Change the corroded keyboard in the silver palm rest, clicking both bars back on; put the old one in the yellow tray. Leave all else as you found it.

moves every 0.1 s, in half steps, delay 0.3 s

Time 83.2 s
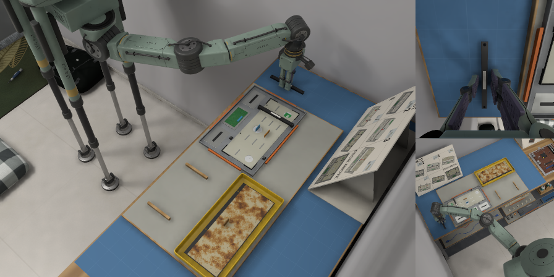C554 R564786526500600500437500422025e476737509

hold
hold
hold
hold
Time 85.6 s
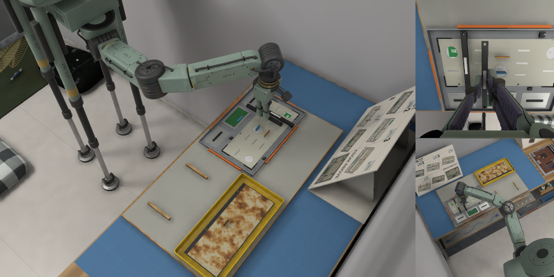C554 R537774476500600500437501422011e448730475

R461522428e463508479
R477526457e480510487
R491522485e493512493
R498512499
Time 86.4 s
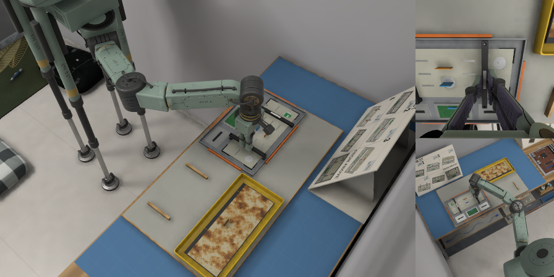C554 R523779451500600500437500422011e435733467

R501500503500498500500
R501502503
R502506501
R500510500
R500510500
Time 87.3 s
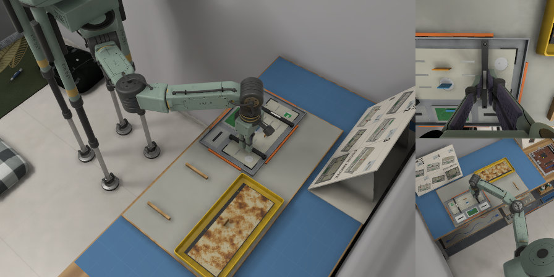C554 R523781451500600500438500422011e435734466

R500506500
R500512500
R500518500
R500522500
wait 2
R500514500
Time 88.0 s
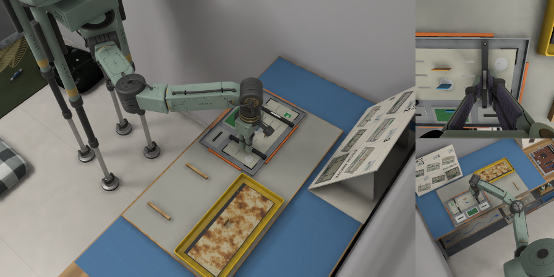C554 R523782451501600500438500422011e435735466

R500506500
R500502500
R500498500
hold
hold
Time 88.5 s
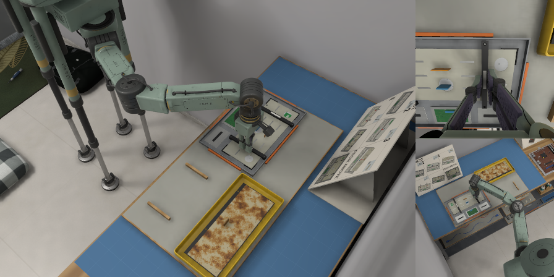C554 R523782451500600500438500422011e435735466

R500498500500500500514
hold
hold
hold
hold
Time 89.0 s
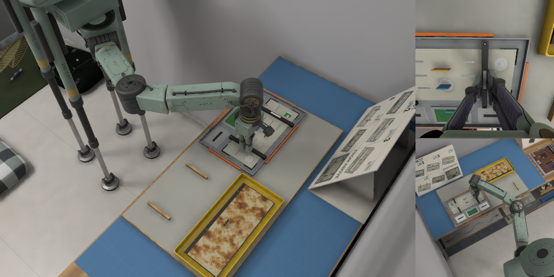C554 R523782451500600500438500422013e435735466

hold
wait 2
R500480500500500500515
R499460502499500497500
R496438502487500483500e460464489
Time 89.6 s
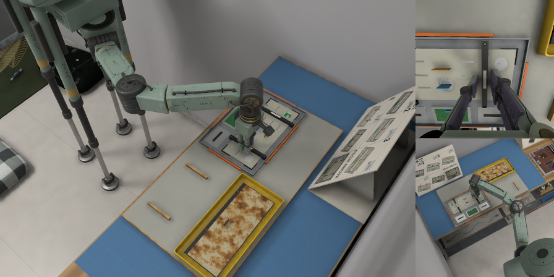C554 R523782451500600500438500422025e435735466

R492432505475500468500e416458475
R485434509467500458500
R479444515467500455500
R474452519468500454500
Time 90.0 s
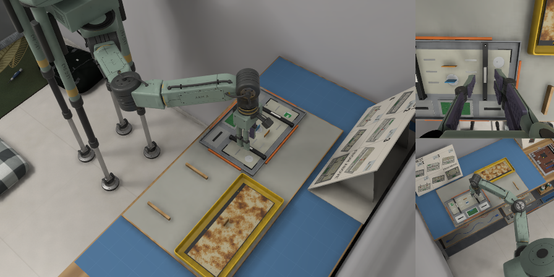C554 R522773452508599494438500422040e432731466

R469458523470500455500
R467466526471500460500e401496492
R466472528477500466500e418496498
R477484518487498480500
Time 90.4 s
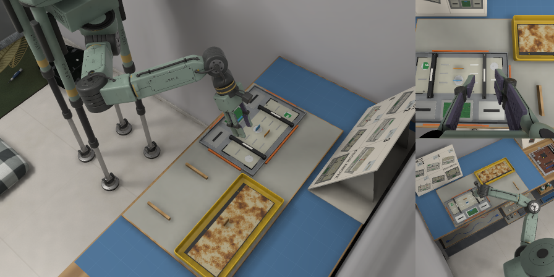C554 R518761455539587471438501421040e409726460

R491494506
hold
hold
hold
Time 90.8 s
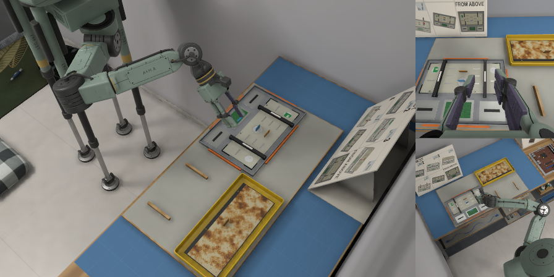C554 R512756459556573459439503421040e393725459

hold
hold
hold
hold
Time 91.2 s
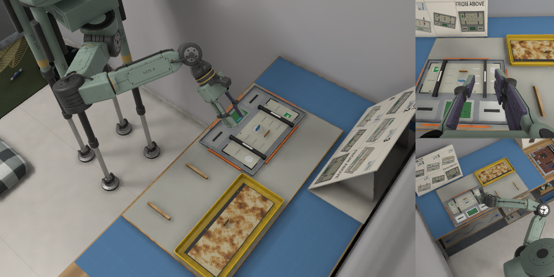C554 R512756459555573460439503421040e392726459

hold
hold
hold
hold
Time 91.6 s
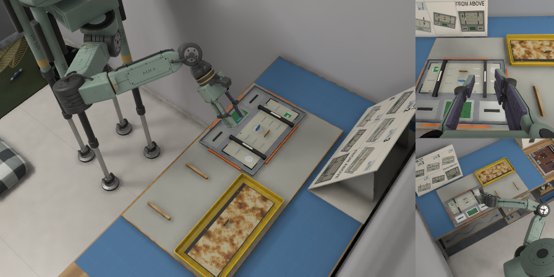C554 R512756459555573460439503421040e392726459

done
